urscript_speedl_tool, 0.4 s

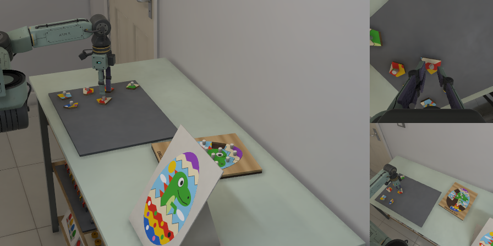R -288 880 1913, 1 100 0, -15 0 -99, 28. Base. Camera 1766, 1 47 88, 100 -2 0

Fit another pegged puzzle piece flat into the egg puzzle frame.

speedl(in_tool([-0.004, 0.002, 0.027, 0.00, 0.00, 0.00]), a=5)
rq_move(197)
set_base([0.000, 0.000, 0.000])
